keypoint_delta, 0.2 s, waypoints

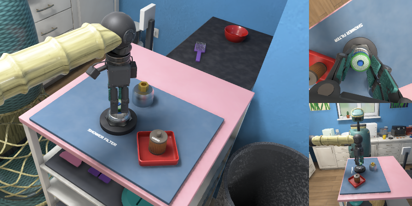R -59 575 647, 0 100 0, -21 0 98, 45. Camera 1531, 5 66 75, 100 -8 0

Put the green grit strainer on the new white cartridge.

R500500500504501482495500518
